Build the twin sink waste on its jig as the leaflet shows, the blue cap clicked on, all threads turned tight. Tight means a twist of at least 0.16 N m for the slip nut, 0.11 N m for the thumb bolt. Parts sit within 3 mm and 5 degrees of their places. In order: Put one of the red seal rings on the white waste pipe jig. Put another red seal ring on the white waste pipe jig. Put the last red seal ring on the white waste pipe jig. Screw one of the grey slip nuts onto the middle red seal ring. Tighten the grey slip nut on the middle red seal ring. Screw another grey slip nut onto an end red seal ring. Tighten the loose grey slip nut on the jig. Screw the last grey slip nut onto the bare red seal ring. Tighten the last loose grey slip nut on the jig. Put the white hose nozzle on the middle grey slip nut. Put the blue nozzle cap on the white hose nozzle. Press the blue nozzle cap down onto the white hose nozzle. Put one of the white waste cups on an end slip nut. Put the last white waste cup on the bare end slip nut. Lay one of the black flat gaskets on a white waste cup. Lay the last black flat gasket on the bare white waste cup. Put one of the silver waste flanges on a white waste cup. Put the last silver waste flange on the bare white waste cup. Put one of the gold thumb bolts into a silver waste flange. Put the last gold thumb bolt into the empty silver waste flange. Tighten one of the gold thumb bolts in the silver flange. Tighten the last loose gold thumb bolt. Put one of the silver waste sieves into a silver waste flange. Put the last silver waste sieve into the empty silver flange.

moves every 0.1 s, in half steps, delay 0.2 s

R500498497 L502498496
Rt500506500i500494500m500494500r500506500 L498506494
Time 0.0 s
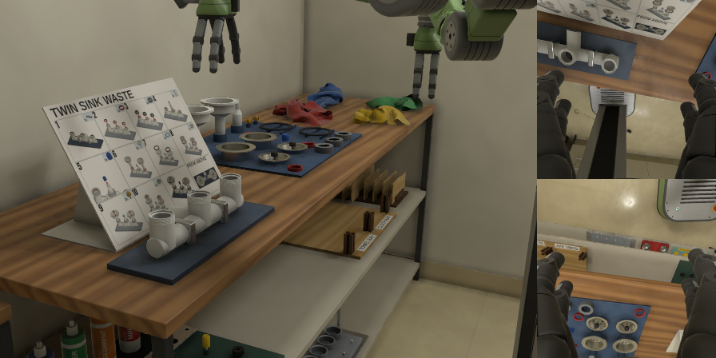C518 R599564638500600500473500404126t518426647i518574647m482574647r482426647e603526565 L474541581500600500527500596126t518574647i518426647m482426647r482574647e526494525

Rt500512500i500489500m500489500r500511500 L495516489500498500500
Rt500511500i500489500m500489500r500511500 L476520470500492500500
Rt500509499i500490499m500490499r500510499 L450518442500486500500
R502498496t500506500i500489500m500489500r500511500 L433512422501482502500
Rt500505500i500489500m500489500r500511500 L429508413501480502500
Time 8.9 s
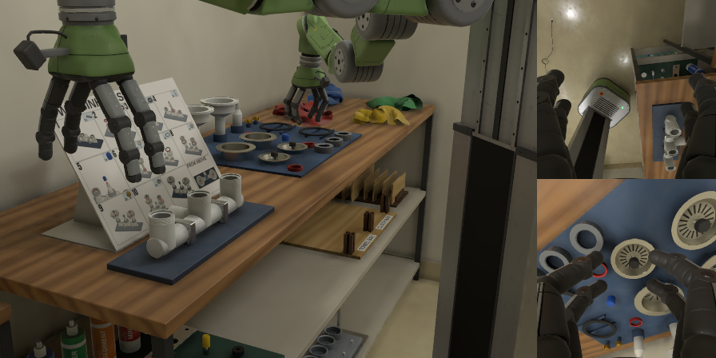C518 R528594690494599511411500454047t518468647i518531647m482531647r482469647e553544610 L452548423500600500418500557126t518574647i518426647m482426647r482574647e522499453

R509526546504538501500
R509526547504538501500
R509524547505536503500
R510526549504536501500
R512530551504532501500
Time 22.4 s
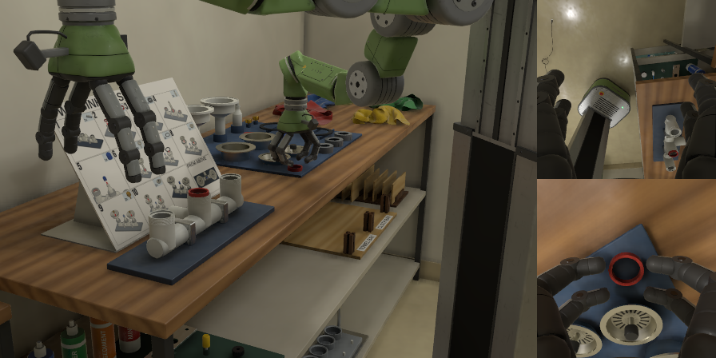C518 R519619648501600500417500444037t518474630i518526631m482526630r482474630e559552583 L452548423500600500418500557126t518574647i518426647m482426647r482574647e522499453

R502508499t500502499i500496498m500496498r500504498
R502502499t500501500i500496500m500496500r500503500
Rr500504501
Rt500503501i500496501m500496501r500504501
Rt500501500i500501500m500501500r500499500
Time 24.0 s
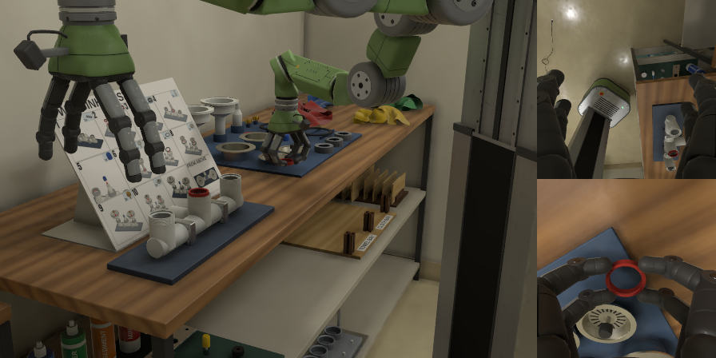C518 R509614639500600501422501437024t518479630i518519630m482518630r482480630e559551580 L452548423500600500418500557126t518574647i518426647m482426647r482574647e522499453

R432470419498466501500
R433472417498466501500
R434472414498464501500
R438472413498464501500
R441472410497464503500
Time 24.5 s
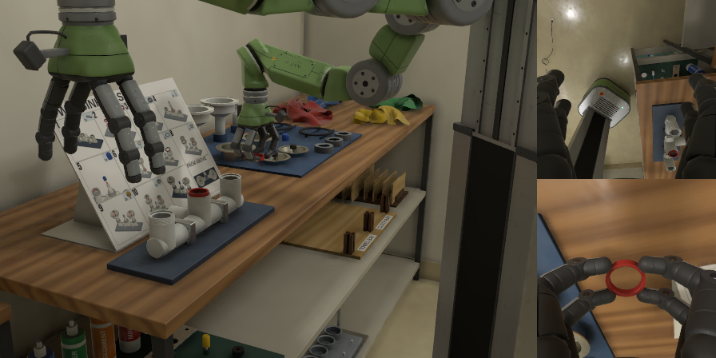C518 R490605618501600501445501417024t518479630i518519630m482518630r482480630e557550580 L452548423500600500418500557126t518574647i518426647m482426647r482574647e522499453

R445472409497464503500
R447474408498464501500
R450474405498464501500
R453478402498464501500
R455480401498464501500
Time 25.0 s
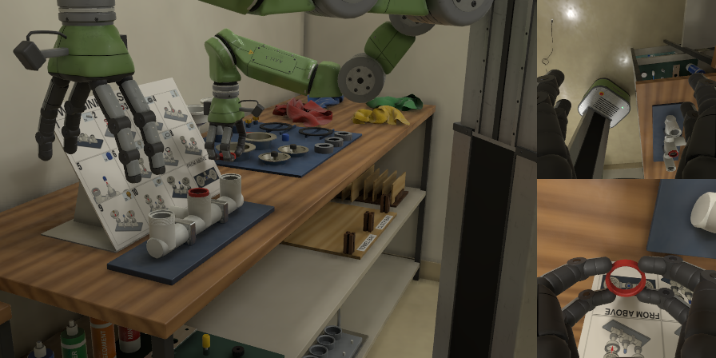C518 R474598593500600501475501403024t518479630i518519630m482518630r482480630e549548580 L452548423500600500418500557126t518574647i518426647m482426647r482574647e522499453

R459482400498464501500
R464486396498462501500
R468488395498462501500
R472490394498464501500
R474492395498464501500
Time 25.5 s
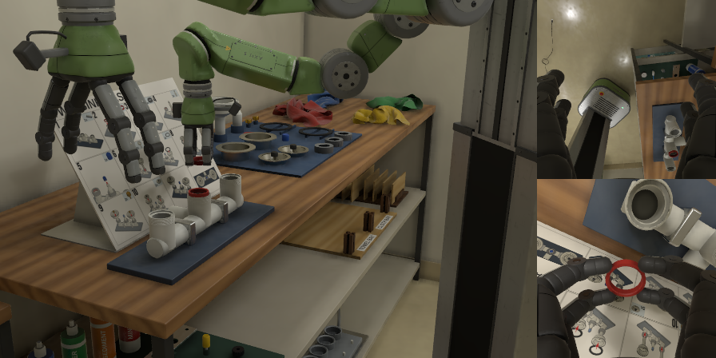C518 R463594566500600501510501400024t518479630i518519630m482518630r482480630e537545574 L452548423500600500418500557126t518574647i518426647m482426647r482574647e522499453

R478496394498464501500
R480498393498464501500
R484502392498466501500
R487506391498468501500
R491512396498476501500
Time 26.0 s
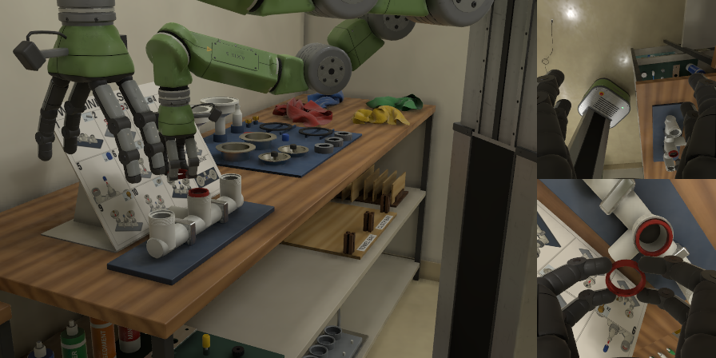C518 R456593539501600501539501408024t518479630i518519630m482518630r482480630e528542566 L452548422500600500418500557126t518574647i518426647m482426647r482574647e522499453

R495516403496484501500
R499512425
R499508452
R499502479499500503500
R501500497
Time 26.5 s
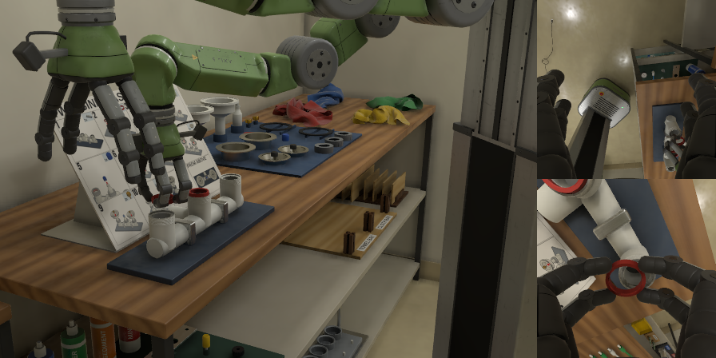C518 R454597511501600500556500417024t518479630i518519630m482518630r482480630e519536551 L452549422500600500418500557126t518574647i518426647m482426647r482574647e522499453

hold
hold
hold
hold
hold
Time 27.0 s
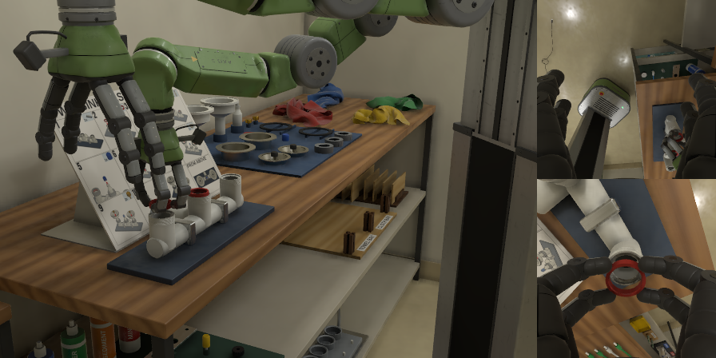C518 R453597510500600500556500417024t518479630i518519630m482518630r482480630e519536551 L452548422500600500418500557126t518574647i518426647m482426647r482574647e522499453

R501498504
hold
R501498504
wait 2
R503506501
R504514501
R503516501
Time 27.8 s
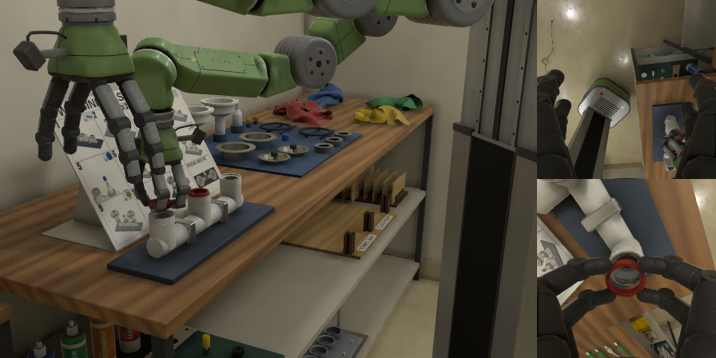C518 R453597510500600500556500417024t518479630i518519630m482518630r482480630e519537551 L452548422500600500418500557126t518574647i518426647m482426647r482574647e522499453

R502512499i500497499m500497499r500504498
R503508501t500501500i500499500m500499500r500501500
Rt500499500i500501500m500501500r500499500
Rt500498500r500498500
Rt500497500i500502500m500502500r500498500
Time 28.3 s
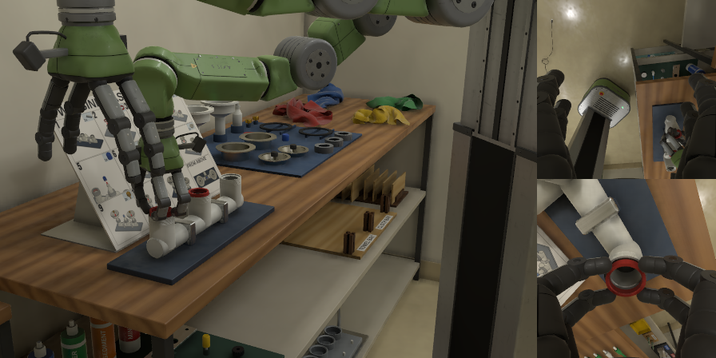C518 R453601510500600500556500417024t518479630i518519630m482518630r482480630e519537551 L452548422500600500418500557126t518574647i518426647m482426647r482574647e522499453

Rt500497500i500503500m500503500r500497500
Rt500495500i500506500m500506500r500495500
Ri500506500m500506500r500495500
Rr500495500
Rt500500501m500504500r500499500
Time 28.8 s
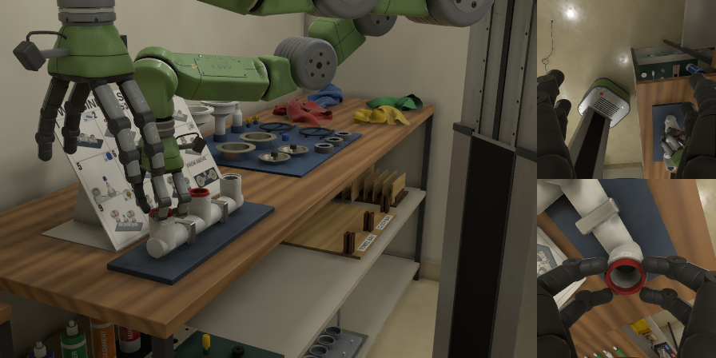C518 R454601510500600500556500417035t518474630i518524630m482523630r482475630e520537551 L452548422500600500418500557126t518574647i518426647m482426647r482574647e522499453

Ri500500501m500501501
Ri500500501r500501501
Rt500501500
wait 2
R502484508
R504468520t500503500i500497500m500497500r500503500
R510464551t500508500i500492500m500492500r500508500
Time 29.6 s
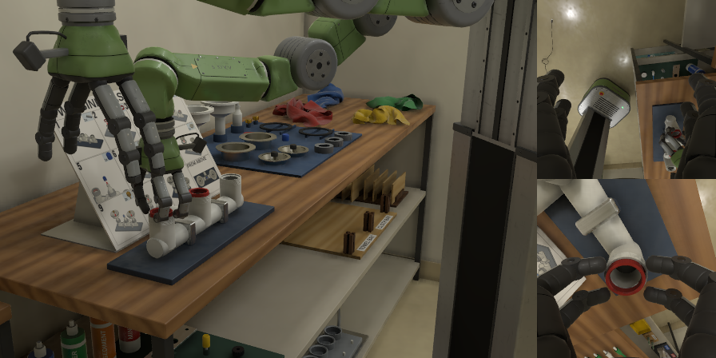C518 R454601510500600500556500417036t518474631i518526631m482526631r482474631e520537552 L452548422500600500418500557126t518574647i518426647m482426647r482574647e522499453

R519466584500498500500t500501500i500499500m500499500r500501500
R523466602500494500500t500501499i500496498m500496498r500504498
R522464606500492500500t500501500i500496500m500496500r500504500
R522466606500492500500t500503500
R520466605500492500500t500504501i500496501m500496501r500504501
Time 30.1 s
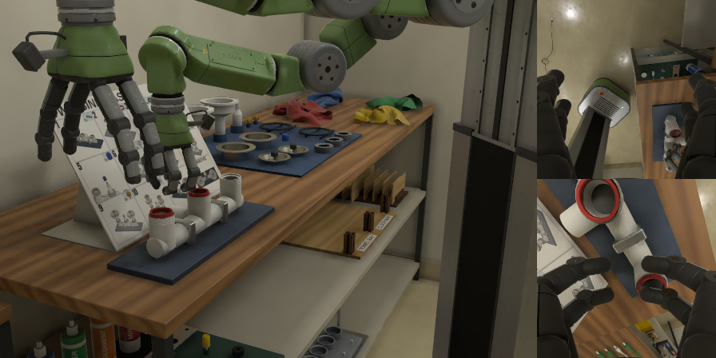C518 R457591528499600499558500419028t518478630i518521630m482521630r482479630e529541563 L452548422500600500418500557126t518574647i518426647m482426647r482574647e522499453

R520466605500492500500t500504500i500496500m500497500r500503500
R520466605500492500500t500504500
R520466607500492500500t500499499i500499499
R518464608501492502500t500501498i500496498m500495498r500505498
R518464608501492502500t500499500i500499500m500499500r500501500
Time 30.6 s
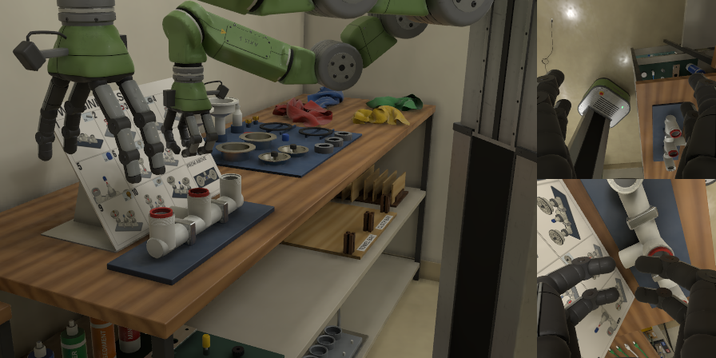C518 R463582556498600497564499423016t518484631i518515630m482516630r482484631e538540574 L452548422500600500418500557126t518574647i518426647m482426647r482574647e522499453

R516466608500492500500t500503499i500497499m500497498r500503498
R516466608500490500500t500502501i500501501m500502501r500498501
R514466607500490500500
R514464607501490502500i500502501
R514464607501490502500
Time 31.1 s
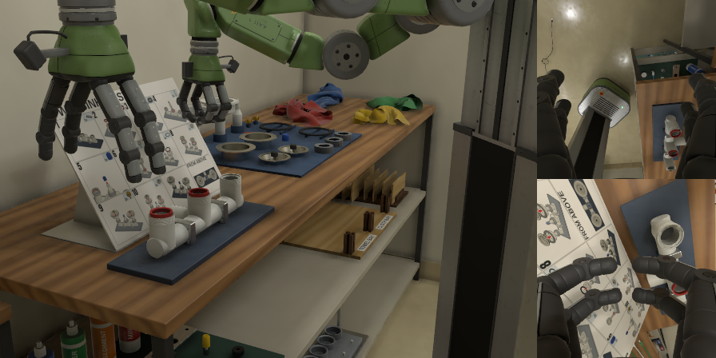C518 R467573582496600496569500428013t518485630i518513629m482513629r482487629e542536579 L452548423500600500418500557126t518574647i518426647m482426647r482574647e522499453

R512466608500490500500
R510468608500490500500
R510474608501490502500
R508482609499488503500
R504496610499488503500e473472547 Le497500499
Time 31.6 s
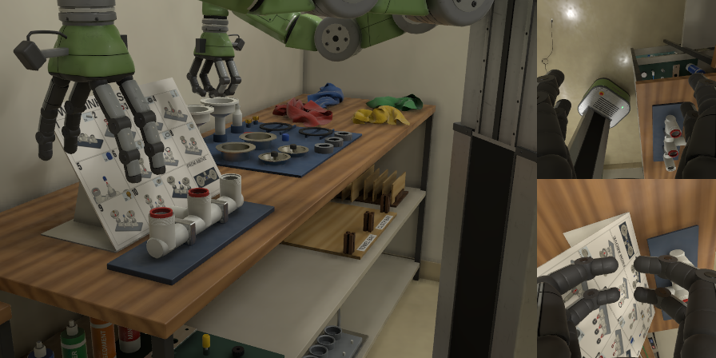C518 R470564614495600494576499435014t518485630i518515630m482515630r482485631e539526589 L452548423500600500418500557126t518574647i518426647m482426647r482574647e522499453

R503508611499488503500
R500518609499488503500
R497526608499486503500
R494530605499486504500
R492534604499486504500
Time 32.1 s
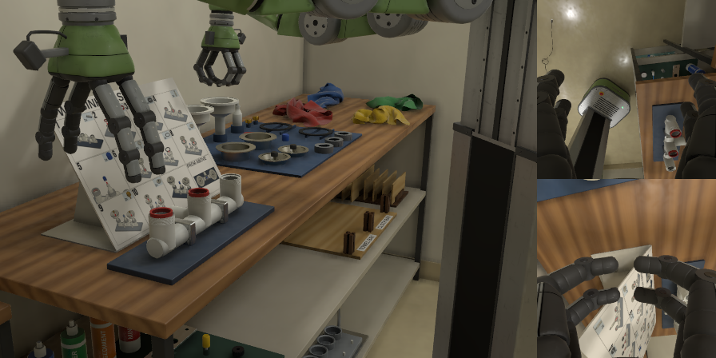C518 R470565643495599490583499445014t518485630i518515630m482515630r482485631e531520604 L452548423500600500418500557126t518574647i518426647m482426647r482574647e522499453

R487534601499488503500
R484530594501490502500
R485522570503494503500
R489514544503498503500
R494506519
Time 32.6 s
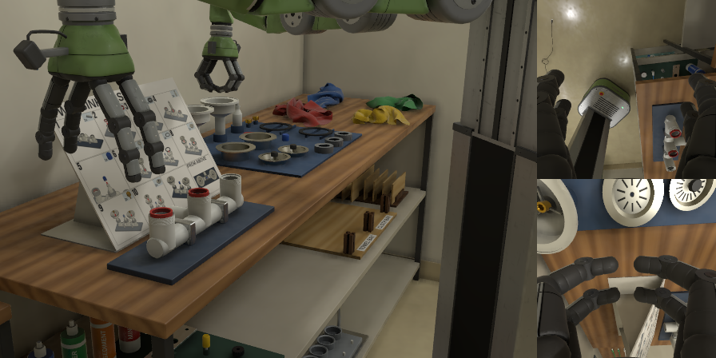C518 R467574670495599486589498455014t518485630i518515630m482515630r482485631e522516623 L452548423500600500418500557126t518574647i518426647m482426647r482574647e522499453

hold
hold
hold
hold
hold
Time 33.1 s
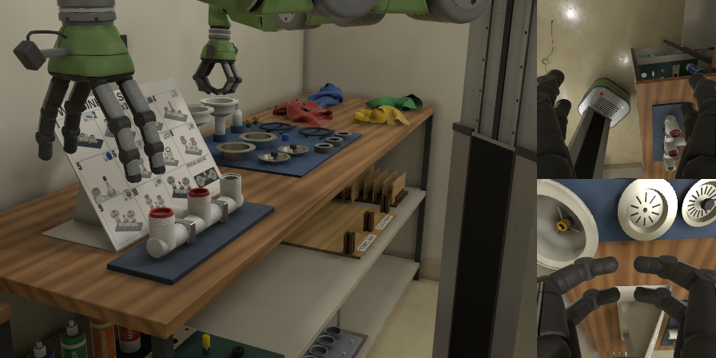C518 R466575674494599487589500455014t518485630i518515630m482515630r482485631e521515624 L452548423500600500418500557126t518574647i518426647m482426647r482574647e522499453

R503498497
hold
hold
hold
B498498500
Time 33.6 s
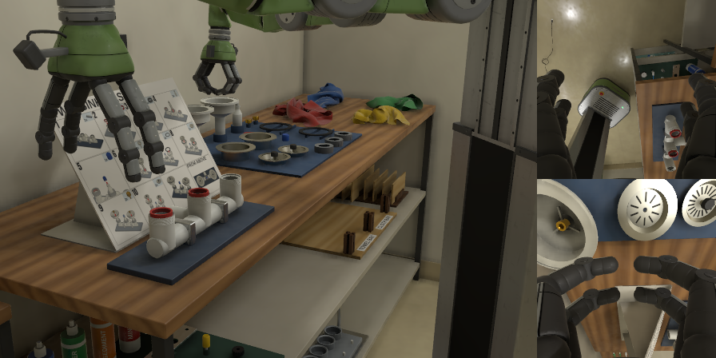C518 R466576674494599488589500455014t518485630i518515630m482515630r482485631e521516624 L452548423500600500418500557126t518574647i518426647m482426647r482574647e522499453

B493491500
B485481500
B478471501
B472463501
B466456501
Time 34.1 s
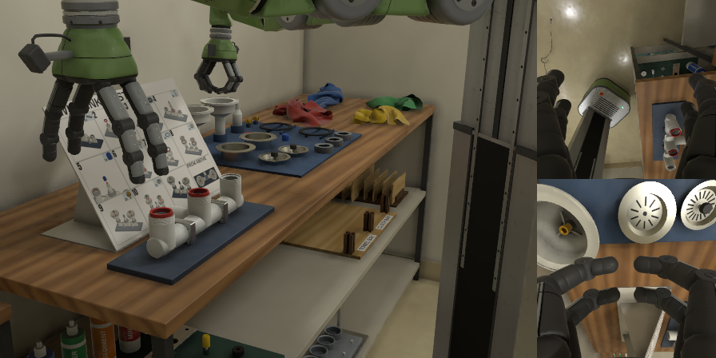C518 R468575679494599488589500455014t518485630i518515630m482515630r482485631e525516633 L454550427500600501418500557126t518574647i518426647m482426647r482574647e526499462

B462451501
B461449501
B462449501
B463451501
B466455501
